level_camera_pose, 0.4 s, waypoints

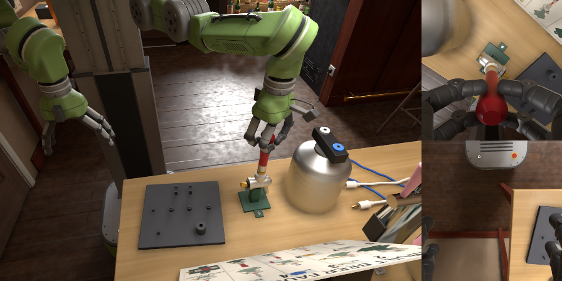R -331 447 490, 0 100 0, 98 0 20, 126, tips 18 -74 147, 18 74 147, -18 74 147, -18 -74 147. L 134 416 450, 0 100 0, -69 0 -73, 8, tips 19 12 131, 18 -12 131, -18 -12 131, -18 12 131. Base. Camera 644, 0 67 74, 100 0 0
R417612373500600500598500520126t500500500i500500500m500500500r500500500 L533604363500600500431500427008t500500500i500500500m500500500r500500500 B500500500

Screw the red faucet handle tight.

L533604362500600500424500435000t500494499i500507500r500493500
